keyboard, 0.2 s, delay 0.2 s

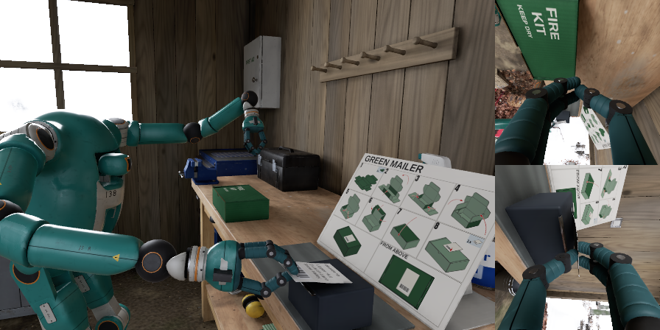R 76 275 531, 100 9 3, 9 -100 3, 0, tips 0 -6 145, 12 6 146, -12 6 146. L 38 146 1269, 13 89 -43, 96 1 29, 0, tips 0 5 144, 12 -4 146, -12 -3 146. Base. Camera 375, 0 16 99, 100 -1 0

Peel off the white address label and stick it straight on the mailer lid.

R> a2 r14
